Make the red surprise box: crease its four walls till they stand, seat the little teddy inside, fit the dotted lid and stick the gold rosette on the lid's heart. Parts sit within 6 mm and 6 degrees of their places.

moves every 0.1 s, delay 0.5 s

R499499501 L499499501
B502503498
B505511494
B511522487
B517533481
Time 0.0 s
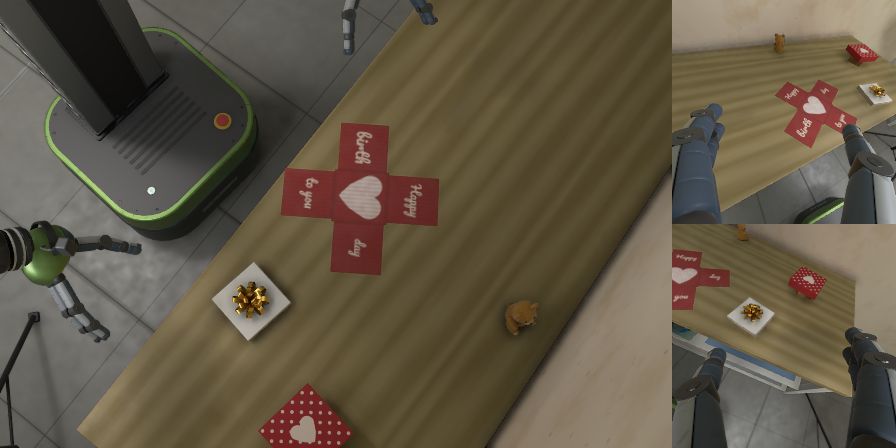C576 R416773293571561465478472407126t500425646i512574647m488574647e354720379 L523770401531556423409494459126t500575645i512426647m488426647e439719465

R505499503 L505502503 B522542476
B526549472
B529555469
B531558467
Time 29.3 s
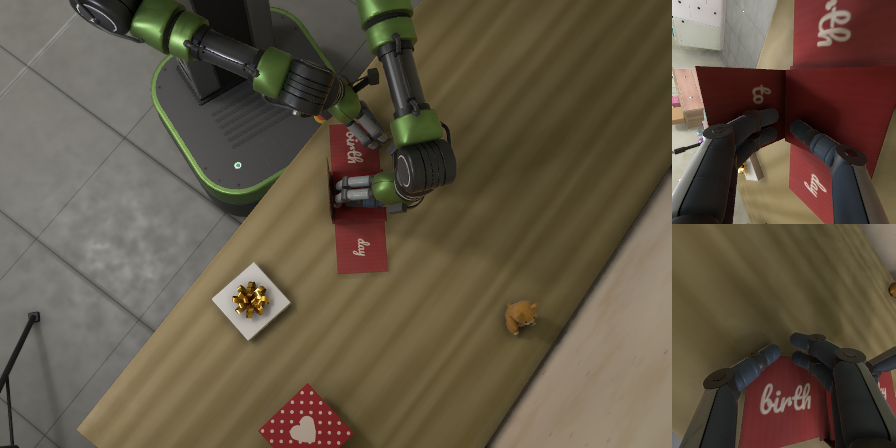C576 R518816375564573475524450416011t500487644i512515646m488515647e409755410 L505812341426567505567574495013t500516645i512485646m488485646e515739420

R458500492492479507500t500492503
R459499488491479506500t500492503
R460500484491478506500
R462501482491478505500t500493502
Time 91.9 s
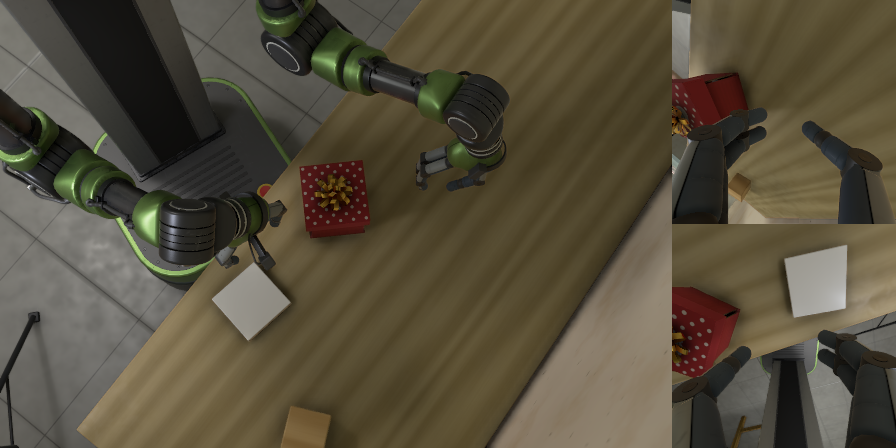C576 R462790314502600501419502442073t500454645i512545646m488545647e382774348 L546798344461591487592538490038t500529645i512473646m488473646e485771400

hold
hold
hold
hold
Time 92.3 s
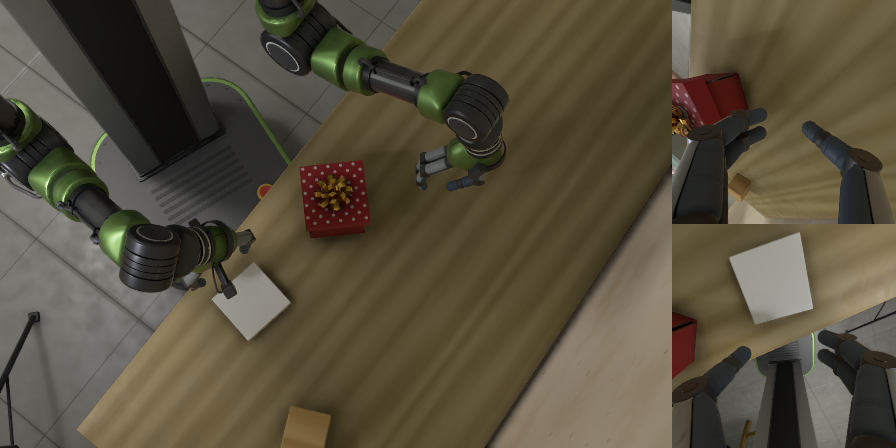C576 R451797308501600501415501448073t500454645i512545646m488545647e376775351 L545798344461591487592538490038t500529645i512473646m488473646e485771400

hold
hold
hold
hold
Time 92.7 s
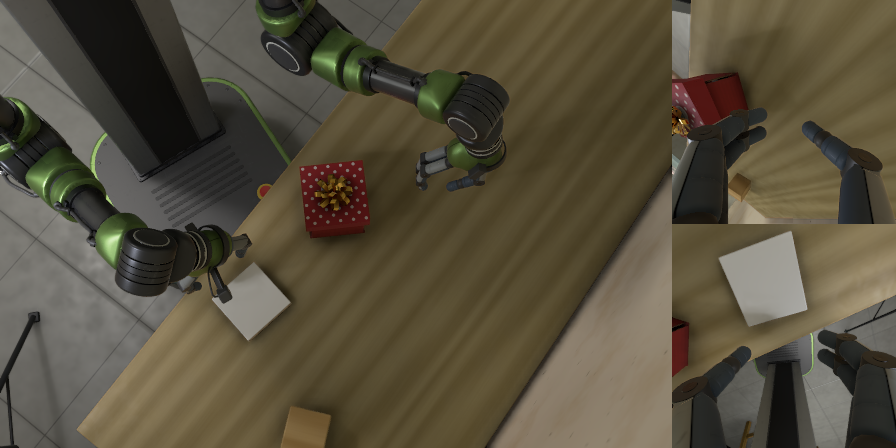C576 R450798307500600501415500448073t500454645i512545646m488545647e376775351 L546798344461591487592538490038t500529645i512473646m488473646e485771400

hold
hold
hold
hold
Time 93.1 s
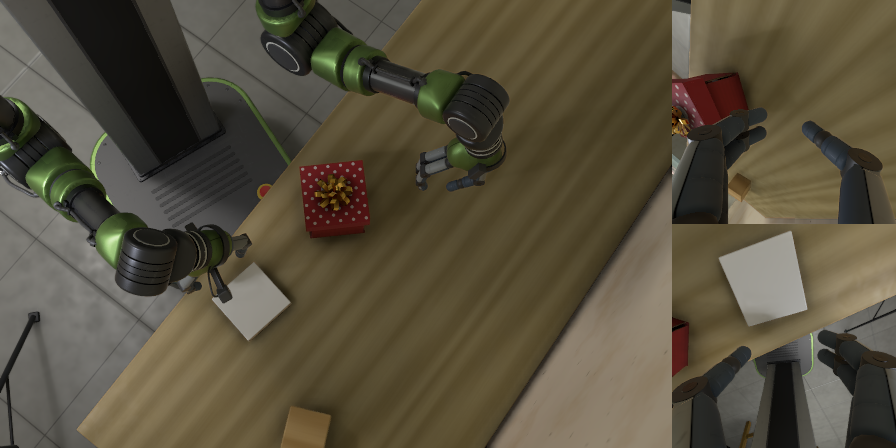C576 R450798307500600501415500448073t500454645i512545646m488545647e376775351 L546798344461591487592538490038t500529645i512473646m488473646e485771400

hold
hold
hold
hold
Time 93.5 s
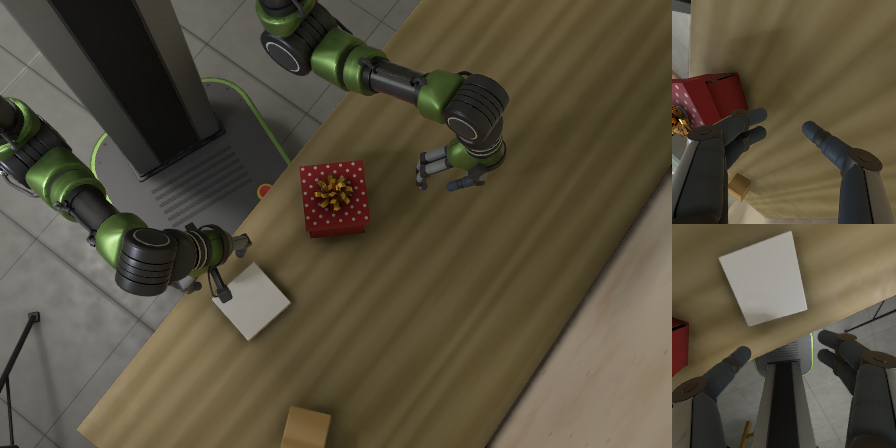C576 R450798307500600501415500448073t500454645i512545646m488545647e376775351 L546798344461591487592538490038t500529645i512473646m488473646e485771400

done
